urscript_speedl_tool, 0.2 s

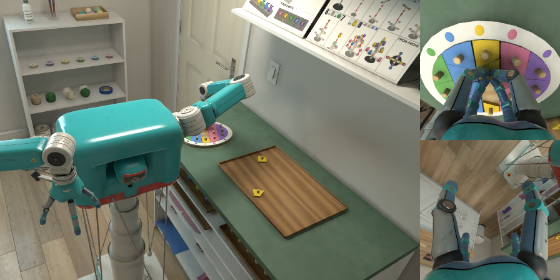R -315 772 716, 0 100 0, 87 0 49, 126, tips 0 -73 123, 72 0 123, 0 72 123, -72 0 123. L 62 1055 1668, -1 100 2, 65 -1 76, 6, tips 0 10 122, 10 0 123, 0 -10 123, -9 0 123. Base. Camera 1094, 5 57 82, 100 -9 0

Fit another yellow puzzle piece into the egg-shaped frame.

speedl(in_tool([0.000, 0.000, 0.000, 0.00, 0.00, 0.00]), a=5) # right
rq_move(0) # right
set_thumb([0.000, 0.000, 0.000]) # right
set_index([0.000, 0.000, 0.000]) # right
set_middle([0.000, 0.000, 0.000]) # right
set_ring([0.000, 0.000, 0.000]) # right
speedl(in_tool([0.002, 0.002, 0.005, 0.00, 0.00, 0.00]), a=5) # left
rq_move(255) # left
set_thumb([0.000, 0.000, 0.000]) # left
set_index([0.000, 0.000, 0.000]) # left
set_middle([0.000, 0.000, 0.000]) # left
set_ring([0.000, 0.000, 0.000]) # left
set_base([0.000, 0.000, 0.00])
